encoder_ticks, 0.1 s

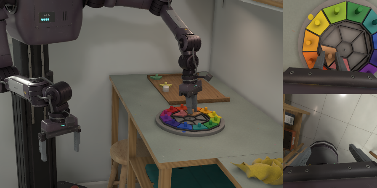R joints 7 -4 -1 92 -24 -100 25, 481 -167 811, 0 0 -100, 0 -100 0, 110. L joints 62 74 -89 87 -54 -10 -66, 460 466 819, 16 4 -99, 24 -97 0, 28. Torso joints 776. Base. Camera 1632 -748 1465, -74 59 -33, 61 79 3
2127,2002,2040,3098,1779,911,2328,110,2757,2890,1031,3033,1430,1935,1294,28,776,0,0,2048

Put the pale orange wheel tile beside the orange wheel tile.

2126,2002,2040,3098,1779,911,2328,110,2762,2900,1036,3046,1419,1933,1300,28,776,0,0,2048
